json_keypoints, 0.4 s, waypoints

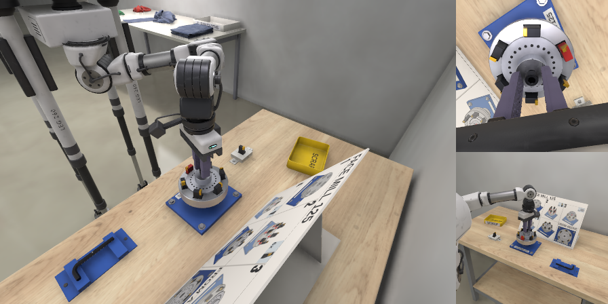R 747 3 945, 0 0 -100, -97 23 0, 25. Base. Camera 1058 -245 1329, -52 57 -64, 72 69 2
{"arm": {"points": [746.8, 3.6, 1065.4, 768.7, -1.6, 945.4, 725.1, 8.5, 945.4]}, "base": [0.0, 0.0, 0.000]}

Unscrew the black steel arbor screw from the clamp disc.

{"arm": {"points": [746.9, 3.5, 1065.9, 754.2, -17.9, 946.0, 739.8, 24.5, 945.9]}, "base": [-0.1, 0.0, 0.000]}
